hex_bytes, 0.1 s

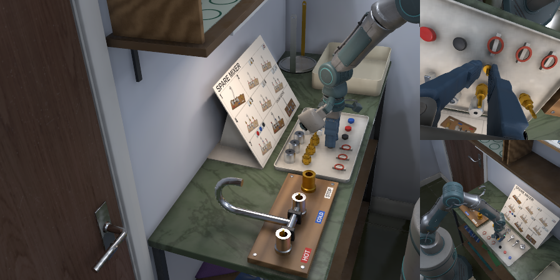R 320 900 1313, 0 100 0, -41 0 -91, 17. Base. Camera 924, -4 55 84, 100 8 0

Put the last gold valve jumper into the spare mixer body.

800800800800800800CF9800800800
